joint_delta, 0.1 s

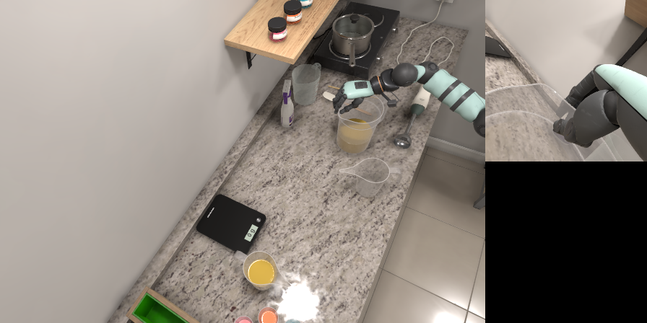R joints 21 28 81 -60 -38 18, 646 -5 189, 38 20 -90, 78 45 43, 3, tips 17 36 124, 21 57 127, 5 50 123, -11 44 120, -28 49 109. Torso joints 449. Base. Camera 437 809 1126, 37 -41 -83, -85 -51 -13

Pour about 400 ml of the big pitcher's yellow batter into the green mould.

R503495499502513490499t500500500i500499499m500500500r500501500l500502500
